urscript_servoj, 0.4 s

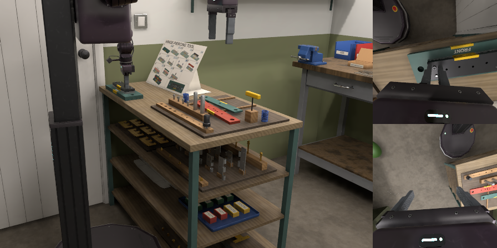R joints 10 126 1 127 -75 35 129, 339 -370 1236, 0 0 -100, 0 100 0, 110. L joints 36 97 -88 92 -37 4 83, 237 573 881, 0 0 -100, 8 100 0, 15. Torso joints 875. Base. Camera -157 -1420 1361, 33 89 -33, 94 -34 1
servoj([0.1756, 2.2075, 0.0131, 2.2251, -1.3110, 0.6162, 2.2544]) # right
rq_move(0) # right
servoj([0.6239, 1.6898, -1.5376, 1.6129, -0.6539, 0.0615, 1.4462]) # left
rq_move(219) # left
set_torso([0.875])
set_base([0.000, 0.000, 0.0000])

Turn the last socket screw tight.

servoj([0.1776, 2.2101, 0.0154, 2.2235, -1.3134, 0.6212, 2.2527]) # right
servoj([0.6838, 1.6930, -1.5881, 1.6167, -0.6664, 0.0557, 2.4025]) # left
rq_move(221) # left
set_torso([0.873])
set_base([0.000, 0.000, 0.0001])
